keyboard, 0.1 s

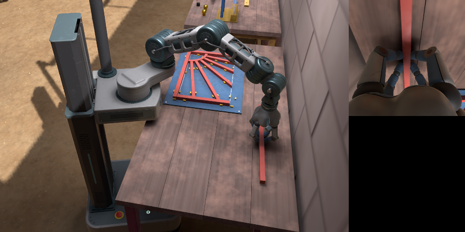R 358 961 962, 0 100 0, -57 0 82, 27, tips 0 -23 155, 22 0 156, 0 23 155, -23 0 155. Base. Camera 980, 0 66 75, 100 0 0

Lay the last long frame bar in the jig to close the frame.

> r5 x15
